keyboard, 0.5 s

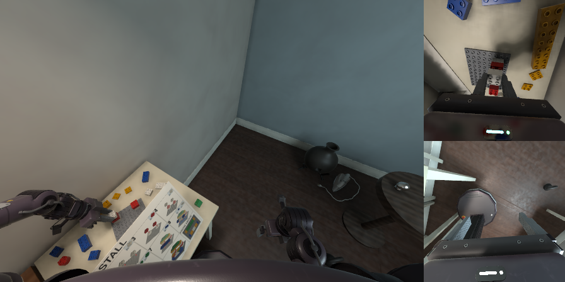R 249 688 115, 0 100 0, 100 0 2, 110. L -464 727 191, 30 95 12, -63 10 77, 31. Base. Camera 804, 0 75 67, 100 0 0

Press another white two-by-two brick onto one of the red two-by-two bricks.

L> a1 f13 w1 x10
